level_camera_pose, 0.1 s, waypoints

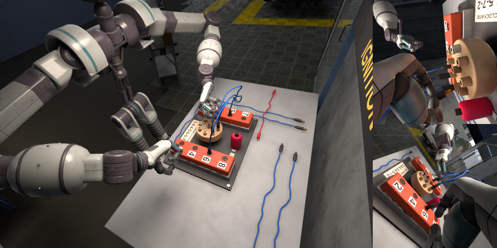R -121 616 404, 46 89 0, 45 -23 86, 6, tips 24 39 133, 26 77 135, 8 54 93. L 77 636 679, 62 42 -66, 69 11 71, 0, tips 25 -44 134, 27 -72 136, 9 -56 78. Base. Camera 807, -10 70 70, 99 14 0
R470654351546589500545477586006t500500500i500500500m500500500 L519659420562542434569511571000t500500500i500500500m500500500 B500500500

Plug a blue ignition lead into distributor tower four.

R470654351545589499546477586006 L519659420562542433569511571000t503486493i503514492 B499500500
